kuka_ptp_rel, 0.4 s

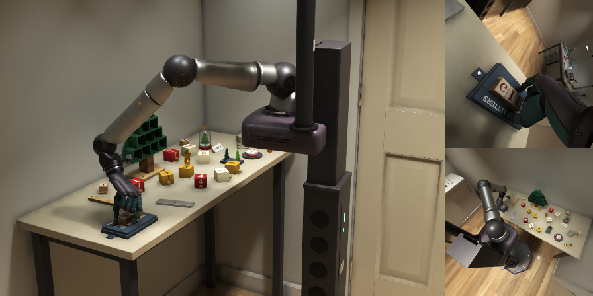R joints -46 80 -25 60 -119 -76 2, 447 375 36, 8 29 -95, -99 10 -5, 33, tips 15 15 124, 15 83 125, 7 43 71, -10 40 63, -21 39 56. Torso joints 813. Base. Camera -609 1922 863, 40 -86 -31, -91 -42 -1

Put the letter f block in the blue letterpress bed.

PTP_REL {A1 -0.26, A2 -1.89, A3 -0.35, A4 1.46, A5 -0.12, A6 -0.58, A7 0.54}
GRIP(33.3)
SET_index({index_x -0.7, index_y -1.6, index_z 0.0})
SET_ring({ring_x 0.0, ring_y -0.1, ring_z 0.9})
SET_little({little_x -0.3, little_y 0.1, little_z 1.9})
